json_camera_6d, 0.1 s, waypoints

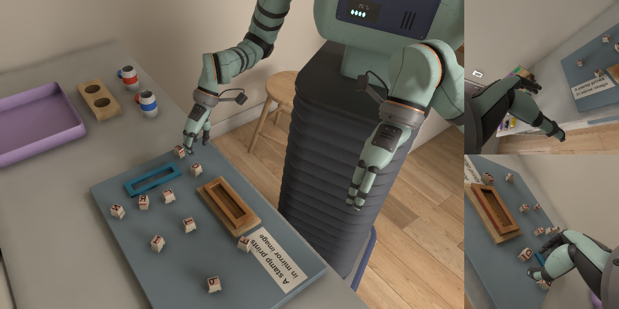R -86 -19 916, 1 70 71, -62 56 -55, 22, tips 13 16 104, 12 63 105, 6 37 63. L 222 49 615, 1 70 71, 53 -61 59, 81, tips 13 10 103, 18 -89 104, 3 -90 105. Base. Camera 735, 0 -70 -71
{"right": {"position": [-0.086, -0.019, 0.916], "rotation": [0.783, 0.439, -0.441, -0.623, 0.558, -0.549], "gripper": 0.022, "thumb": [0.013, 0.016, 0.104], "index": [0.012, 0.063, 0.105], "middle": [0.006, 0.037, 0.063]}, "left": {"position": [0.222, 0.049, 0.615], "rotation": [-0.848, -0.375, 0.374, 0.530, -0.608, 0.591], "gripper": 0.081, "thumb": [0.013, 0.010, 0.103], "index": [0.018, -0.089, 0.104], "middle": [0.003, -0.090, 0.105]}, "base": [0.000, 0.000, 0.000]}

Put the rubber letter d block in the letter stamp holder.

{"right": {"position": [-0.090, -0.009, 0.902], "rotation": [0.801, 0.424, -0.423, -0.599, 0.571, -0.562], "gripper": 0.022, "thumb": [0.013, 0.015, 0.104], "index": [0.013, 0.063, 0.105], "middle": [0.006, 0.037, 0.063]}, "left": {"position": [0.222, 0.050, 0.614], "rotation": [-0.848, -0.376, 0.374, 0.530, -0.608, 0.591], "gripper": 0.081, "thumb": [0.013, 0.010, 0.103], "index": [0.018, -0.089, 0.104], "middle": [0.003, -0.090, 0.105]}, "base": [0.000, 0.000, 0.000]}
